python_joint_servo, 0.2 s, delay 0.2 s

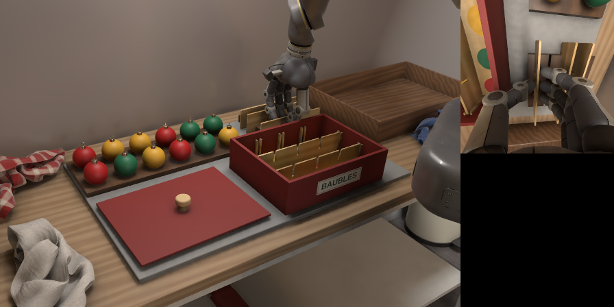R joints 21 48 -16 99 18 34 -36, 561 -321 80, 11 -5 -99, 89 -43 12, 8, tips 0 -17 175, 30 15 178, 0 15 178, -30 15 178. Torso joints 817. Base. Camera 92 783 628, 44 -75 -49, -86 -52 3
arm.servo_j([0.363, 0.840, -0.280, 1.731, 0.309, 0.594, -0.635])
arm.gripper.move(0.008)
arm.move_thumb(0.000, -0.017, 0.175)
arm.move_index(0.030, 0.015, 0.178)
arm.move_middle(0.000, 0.015, 0.178)
arm.move_ring(-0.030, 0.015, 0.178)
torso.move(0.817)
base.move(0.000, 0.000, 0.000)

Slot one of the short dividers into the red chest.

arm.gripper.move(0.000)
arm.move_thumb(0.000, -0.011, 0.176)
arm.move_index(0.030, 0.007, 0.178)
arm.move_middle(0.000, 0.009, 0.179)
arm.move_ring(-0.030, 0.009, 0.179)
